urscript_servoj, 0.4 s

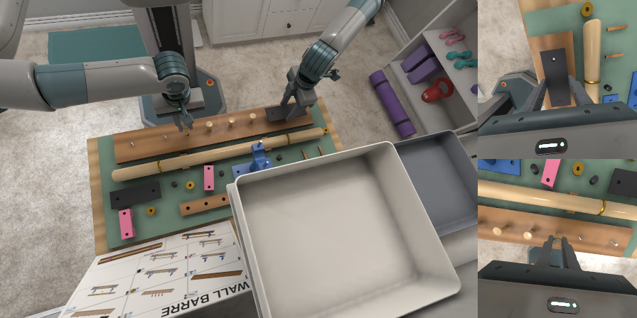R joints 88 18 -97 111 -94 84 -86, 501 -2 104, 0 0 -100, 1 -100 0, 22. L joints 84 66 -96 119 -98 81 -36, 497 374 77, 0 0 -100, 100 0 0, 57. Torso joints 656. Base. Camera 838 16 772, -27 18 -95, 25 96 11
servoj([1.5431, 0.3076, -1.6950, 1.9433, -1.6483, 1.4583, -1.5049]) # right
rq_move(211) # right
servoj([1.4603, 1.1599, -1.6747, 2.0792, -1.7137, 1.4127, -0.6347]) # left
rq_move(142) # left
set_torso([0.656])
set_base([0.000, 0.000, 0.0000])

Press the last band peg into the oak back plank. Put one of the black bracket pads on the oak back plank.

servoj([1.5388, 0.3063, -1.6988, 1.9490, -1.6558, 1.4568, -1.4963]) # right
rq_move(255) # right
rq_move(162) # left
set_base([0.000, 0.000, 0.0006])
